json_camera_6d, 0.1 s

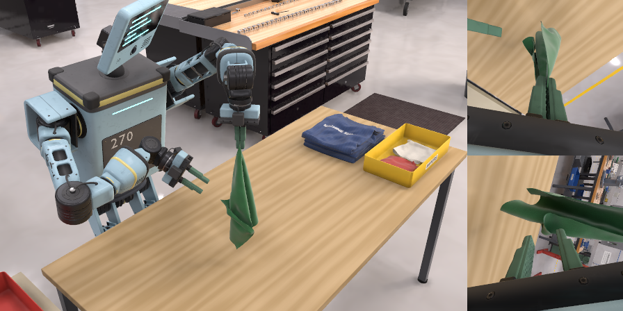R -103 97 1567, 83 55 1, 53 -79 -33, 32. L 21 -34 1447, 2 90 44, 98 6 -17, 2. Base. Camera 1138, -2 -86 -51
{"right": {"position": [-0.103, 0.097, 1.567], "rotation": [0.169, -0.279, 0.945, 0.526, -0.786, -0.325], "gripper": 0.032}, "left": {"position": [0.021, -0.034, 1.447], "rotation": [0.176, -0.434, 0.884, 0.984, 0.062, -0.165], "gripper": 0.002}, "base": [0.000, 0.000, 0.000]}

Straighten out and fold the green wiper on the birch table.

{"right": {"position": [-0.103, 0.097, 1.567], "rotation": [0.169, -0.279, 0.945, 0.525, -0.786, -0.326], "gripper": 0.032}, "left": {"position": [0.021, -0.034, 1.447], "rotation": [0.175, -0.434, 0.884, 0.984, 0.062, -0.164], "gripper": 0.000}, "base": [0.000, 0.000, 0.000]}
